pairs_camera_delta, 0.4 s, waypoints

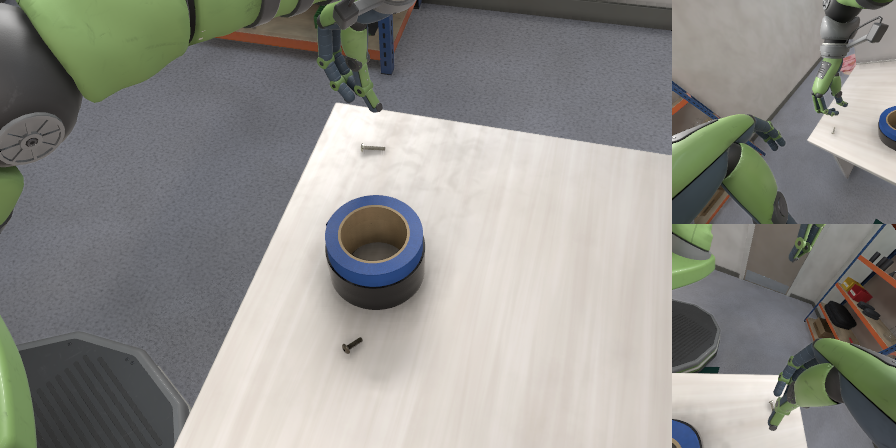R 33 -158 787, 17 66 73, -65 -48 59, 21, tips 15 23 147, 23 59 144, 6 59 143. L -231 -234 719, 10 59 80, -75 58 -34, 118, tips 15 27 141, 23 -110 144, 6 -110 144. Camera 688, -10 -59 -80

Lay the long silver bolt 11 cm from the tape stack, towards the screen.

R: position x=+12 y=-13 z=+87 rotation rx=+0.3 ry=+0.8 rz=+0.6 grip=-1 thumb thumb_x=+0 thumb_y=+0 thumb_z=+0 index index_x=+0 index_y=+0 index_z=+0 middle middle_x=+0 middle_y=+0 middle_z=+0 | L: position x=+0 y=+0 z=+0 rotation rx=+0.0 ry=+0.1 rz=+0.0
